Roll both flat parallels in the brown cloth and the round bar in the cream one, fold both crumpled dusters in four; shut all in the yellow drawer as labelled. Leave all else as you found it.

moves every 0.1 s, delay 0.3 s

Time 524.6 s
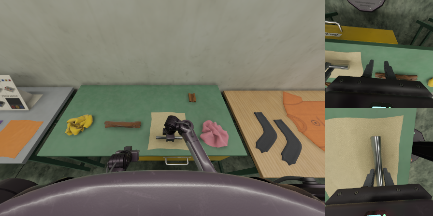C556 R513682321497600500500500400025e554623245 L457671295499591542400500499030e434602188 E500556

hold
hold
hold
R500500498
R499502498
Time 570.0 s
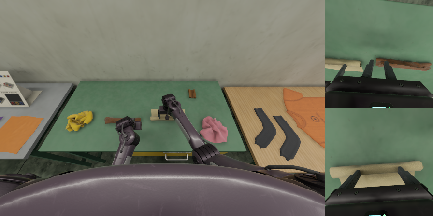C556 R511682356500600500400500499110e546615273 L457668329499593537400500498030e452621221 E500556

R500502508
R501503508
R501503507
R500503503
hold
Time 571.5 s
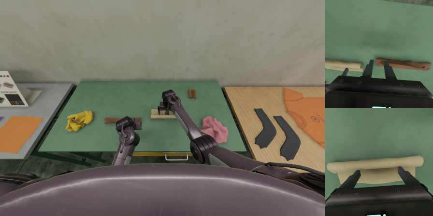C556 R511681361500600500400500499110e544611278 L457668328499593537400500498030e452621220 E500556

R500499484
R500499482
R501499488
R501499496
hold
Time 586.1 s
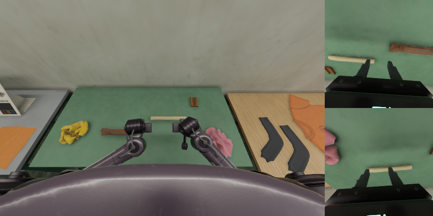C556 R529654320499593537400500499054e587617231 L473653319499593537400500498050e415616244 E500556

hold
hold
B500498500
B499492500
B498483500
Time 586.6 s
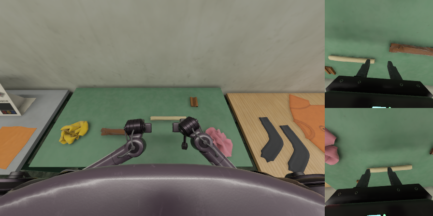C556 R529654320499593537400500499050e587617232 L473653319499593537400500499050e415616244 E500556

B497474500
B496466500
B495458500
B495452500
B495448500
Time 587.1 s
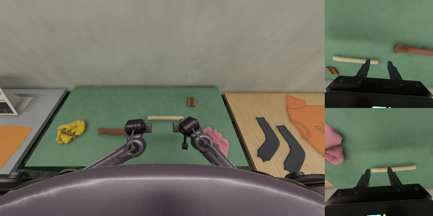C556 R530654320500593537400500499050e585617231 L474654319500593537400500499050e414616245 E500556

B494444500
B493441500
B493439500
B493439499
B493440499
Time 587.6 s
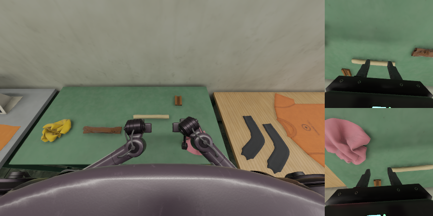C556 R529654320499593537400500499050e587617231 L474653319500593537400500499050e415616244 E500556

B494443500
B494446500
B495451500
B495458500
B496465500
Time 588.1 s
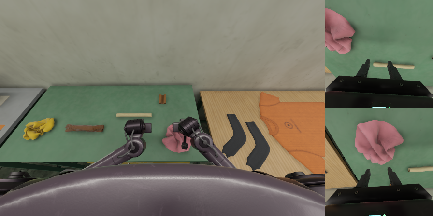C556 R528654320499593537400499499050e583617232 L473653319499593537400500498050e411616245 E500556

B497472500
B498481500
B499490500
hold
hold
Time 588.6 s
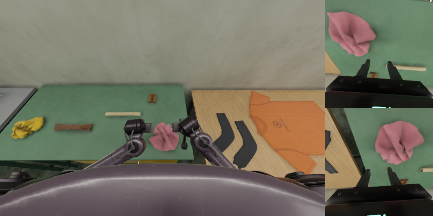C556 R528654320499593537400499499050e585617232 L473653319499593537400500498050e413616244 E500556

L499500499
hold
hold
hold
R499503501499493499500
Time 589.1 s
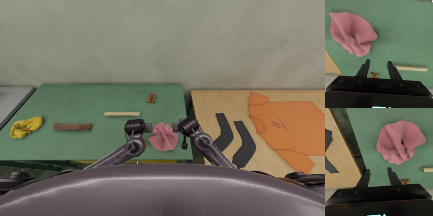C556 R529654320499593537400500499050e587617232 L474654319499593537400500499050e415616244 E500556

R496506503498485497497
R494507503497482496500
R495507503498482497500
R496507503498483497500
R497506503498483496500
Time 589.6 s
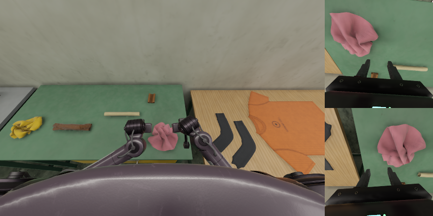C556 R527656322496594534402503480050e579620229 L474653319499593537400500499050e415616245 E500556

R497507504497483496500
R497507504497483497496
R496506503498483497500
R496506503498483497500
R497507503497483497500
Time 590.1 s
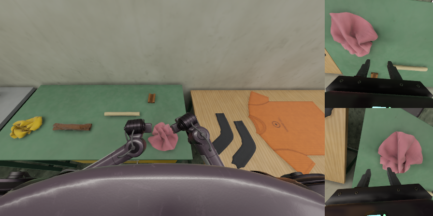C556 R525661324492596526416507446043e566622228 L474653319499593537400500499050e415616244 E500556

R498507503497483497497
R498507503498483496500
R497507503498483496500
R497507503497483497500
R497506503497483497500
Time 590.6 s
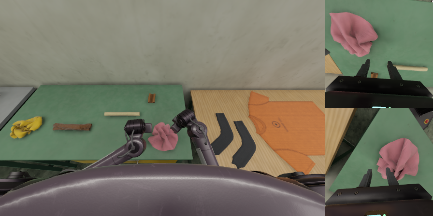C556 R523665326491598518439509421040e558623232 L474653319499593537400500499050e415616244 E500556

R497506503498483497500
R498506503498483497496
R498507503498483497500
R498507503497482497495
R498506503497482496500
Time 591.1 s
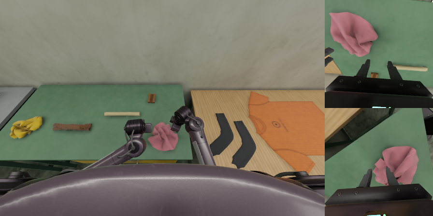C556 R522669328492599510469507405040e553623238 L474653319499593537400500499050e415616244 E500556

R498507503498483496500
R498507503498483497500
R498506503497483497497
R498506503497483497500
R498506503498484497500
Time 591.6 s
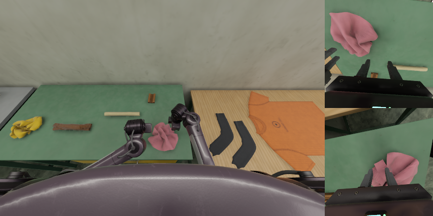C556 R520673330496600504500504400035e551623246 L474653319499593537400500499050e415616244 E500556

R499503501499490498500
R500501499
hold
R501499499
R501501500500500500503
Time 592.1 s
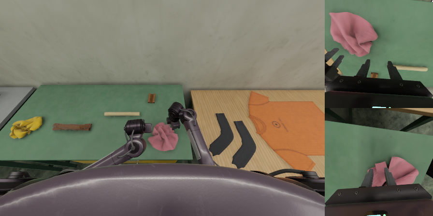C556 R519675332500600500522500403032e551622251 L474653319499593537400500499050e415616244 E500556

R502512500500498500500
R503523500501496500504
R503524500501496500500
R503520500500497501500
R501514499500498501500
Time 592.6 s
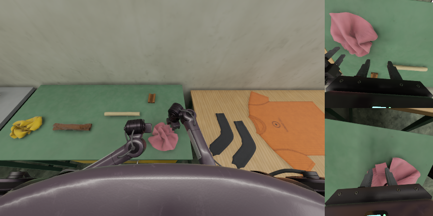C556 R520682332500600500526500403036e554622253 L474653319499593537400500499050e415616244 E500556

R500510499
R500508499
R501505499
hold
hold
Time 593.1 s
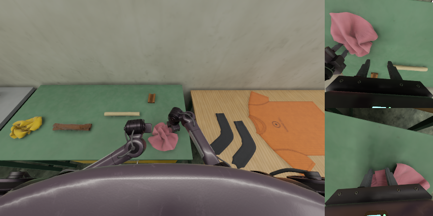C556 R521689333500600500529500404036e559622255 L474653319499593537400500499050e415616244 E500556

R501503499500500500494
hold
hold
hold
R500503500501500500493
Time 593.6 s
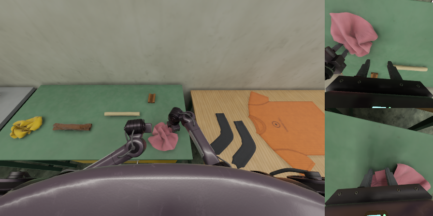C556 R521689333500600500529500404031e558622256 L474654319499593537400500499050e415616245 E500556

hold
hold
hold
R500503501501500500493
hold
hold
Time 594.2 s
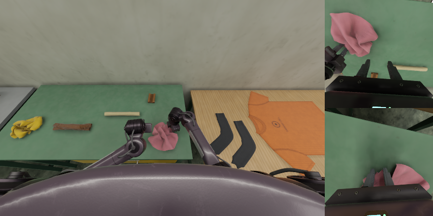C556 R521689333500600500529500404024e558622256 L474653319499593537400500499050e415616245 E500556

hold
R500503501501501500493
hold
hold
hold
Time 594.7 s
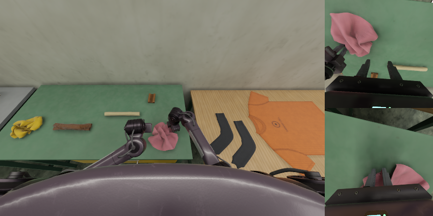C556 R521689333500600499529499404012e558622256 L474653319499593537400500499050e415617245 E500556

R499503501501500500496
hold
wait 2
R499503501501500501497
hold
R499503500501501500497
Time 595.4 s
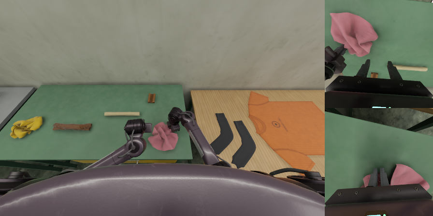C556 R521689333500600499529499404007e558622257 L474653319499593537400500499050e415616245 E500556

hold
hold
hold
hold
hold
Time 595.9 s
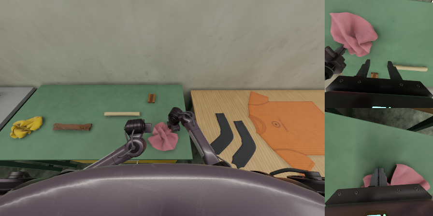C556 R521689333500600500528500404002e558622256 L474653319499593537400500499050e415616245 E500556

hold
Re506498507
Re508497512
Re508497512
R498500500501500501500 L499500500501501500500
R497490500504500502500 L495499500504503499500
R496480499507501502500 L493498500507505499500
R496474498508501502500 L492497498508506500500
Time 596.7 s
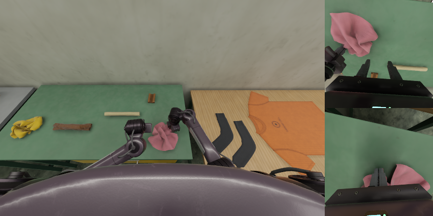C556 R520688333499600501529501404002e560621259 L473654319500592539400500500050e416617243 E500556

R497473498508500502500 L491497497508506500500
R497473500508501502500 L490499498508505500500
R497474501508501503500 L490500500508505500500
R497474502509500503500 L492499501508505500500
R498472502509500503500 L493498500508505499500
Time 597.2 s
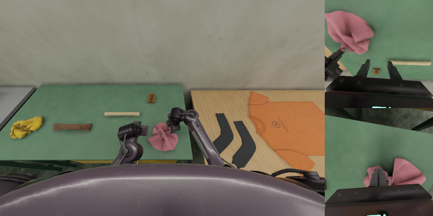C556 R518675333496599515527516405002e562622252 L469653319505587549400501510050e436618213 E500556

R497471501509498504500 L494498500508506497500
R497470501509496505500 L494499498507507497500e528486481
R497470500509496505500 L495499497507507497500e513492490
R496469501509496505500e497501494 L496498497507507496500e509496495
R497469502509495506500e495501495 L496499497506507496500e507498499
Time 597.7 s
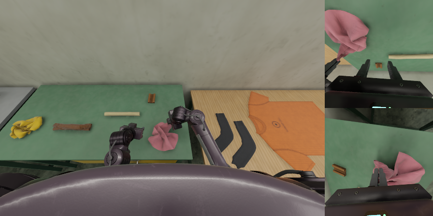C556 R517660334488594531528533410002e565623246 L464653320514579560402501521050e454609196 E500556

R497468502509495506500e494500493 L496499498506507496500
R497467501509495506500e494500493 L496499498507508496500
R497467500510495506500e494500494 L496499497507508496500
R496466501510495507500e493501495 L496499496506507496500
R496465501510495507500e492501497 L497499496506507496500
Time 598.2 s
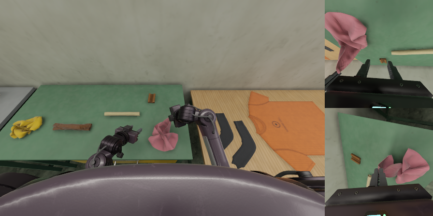C556 R515642335474586545531551420002e562623242 L462652319527570566406504534050e456608195 E500556

R497464501511495507500e501500501 L497499496507507496500
R498464501511494507500e511500504 L497499497507507496500
R498464501511494507500e523499507 L497499496507508496500
R498463501512494507500e533497507 L497499496507508496500
R498462500512494508500e536495506 L498500496506507496500
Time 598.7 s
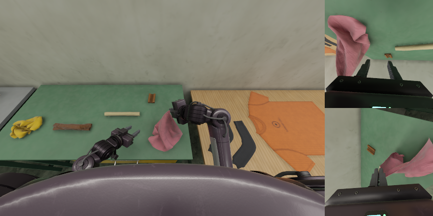C556 R513623336459571558530570435002e562623242 L460652317541558570412506547050e448609195 E500556

R498460500512494509500e531494503 L498499495507507496500
R498460500513493508500 L498499495507507497500
R497459500514493508500 L498500495507507496500
R497458500514493509500 L498500495507508496500
R497458500513493509500 L498499494507508496500
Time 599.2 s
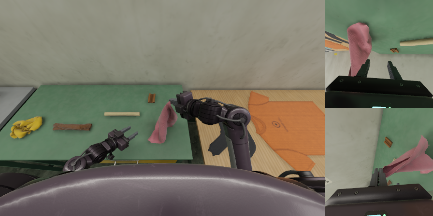C556 R512602337443549565525586456002e577621245 L459652315555546570420505560050e440609196 E500556

R498458499514493509500e494501504 L499499494507508496500
R499458499514493509500e492502504 L499500494507508496500
R499457499514493509500e493501507 L500500494507507496500
R499462499512494508500e495501508 L500499495506506497500
R500479499507497505500e496501504
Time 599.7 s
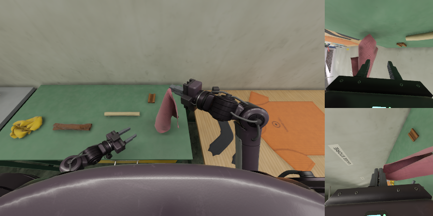C556 R510577337426518565512598486002e576621246 L458652312570530565431501573050e432610199 E500556

L501499498501501499500
hold
hold
hold
hold
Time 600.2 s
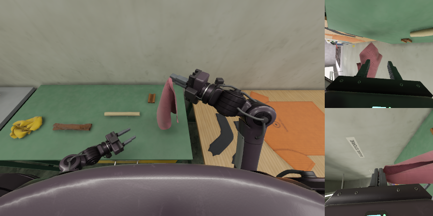C556 R510569337423508563506600495002e575621248 L458651311573526563434500576050e430611201 E500556

R500500498 L500500500
R500500498
L500500499
hold
hold
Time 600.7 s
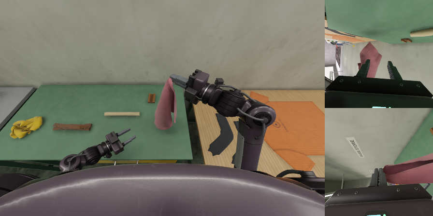C556 R510569337423508563506600495002e575621248 L458652312573526563434500576050e430611201 E500556

hold
hold
hold
hold
hold
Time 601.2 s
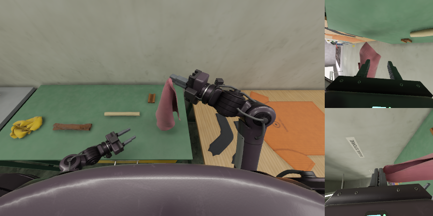C556 R510569337423508563506600495002e575621248 L458652312573526563434500575050e430611201 E500556

hold
hold
hold
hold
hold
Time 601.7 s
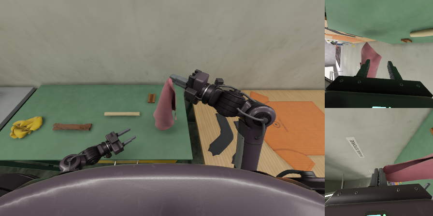C556 R510569337423508563506600495002e575621248 L458652312573526563434500576050e430611201 E500556

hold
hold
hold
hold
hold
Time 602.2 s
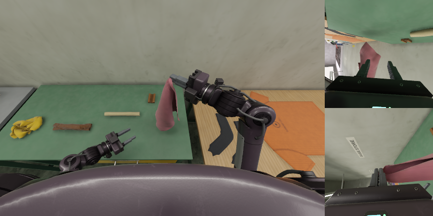C556 R510569337423508563506600495002e575621248 L458652312573526563434500576050e430611201 E500556

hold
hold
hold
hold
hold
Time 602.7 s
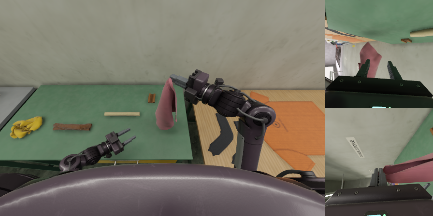C556 R510569337423508563506600495002e575621248 L458652312573526563434500575050e430611201 E500556

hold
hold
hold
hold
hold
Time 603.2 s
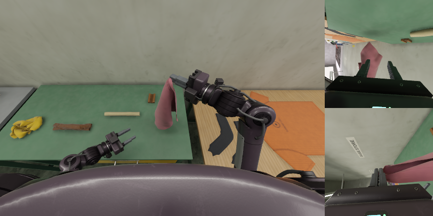C556 R510569337423508563506600495002e575621248 L458652312573526563434500575050e430611201 E500556

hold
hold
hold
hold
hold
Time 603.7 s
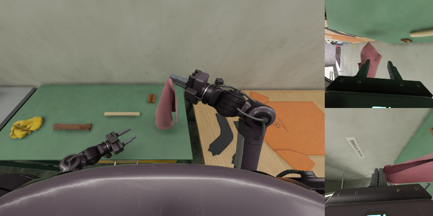C556 R510569337423508563506600495002e575621248 L458652312573526563434500575050e430611201 E500556

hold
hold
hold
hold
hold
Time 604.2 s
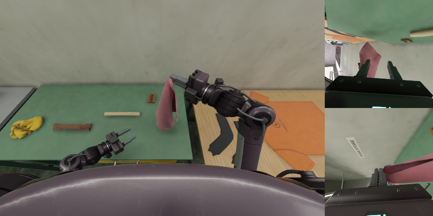C556 R510569337423508563506600495002e575621248 L458652312573526563434500575050e430611201 E500556

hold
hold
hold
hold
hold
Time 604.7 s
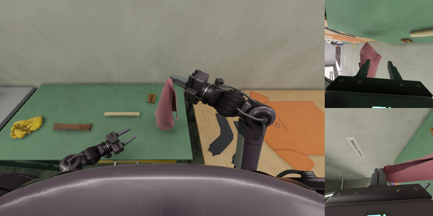C556 R510569337423508563506600495002e575621248 L458652312573526563434500575050e430611201 E500556

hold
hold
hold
R497499502501504500500 L511494500501498500500
R493499504501507500500 L521489500501495499497
R492499504500508501500 L525487499501493499500
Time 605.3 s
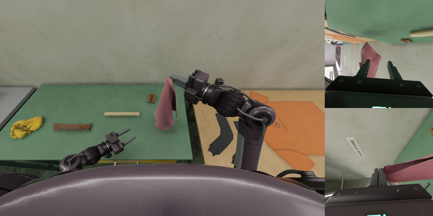C556 R510569337424508564507600495002e575621248 L458651312573526564434500575050e430611201 E500556

R493499505500508500500 L525487499502493499500
R493499505500508500500 L524487500502494499500
R493499506500508501500 L524487500501494499500
R492499506501509501500 L524487500501493499500e533491489
R492499505501509500500 L523487500501493499500
